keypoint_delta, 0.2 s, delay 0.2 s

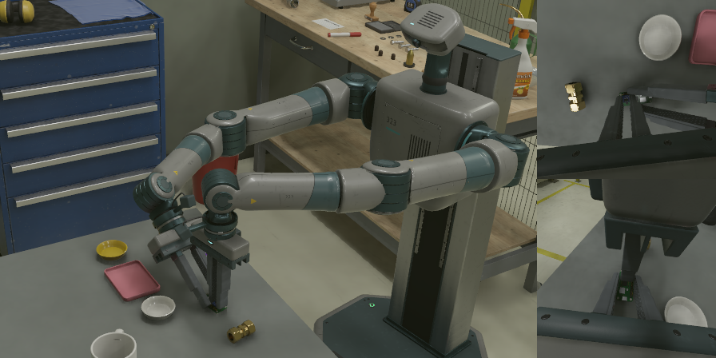R -69 1012 1305, 53 64 -56, -73 0 -69, 29. L -55 1004 1291, 0 100 0, -70 0 72, 13. Camera 1029, 2 48 88, 100 -5 0

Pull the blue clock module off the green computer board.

R501504500492500493505500506 L500489500504499496495499505
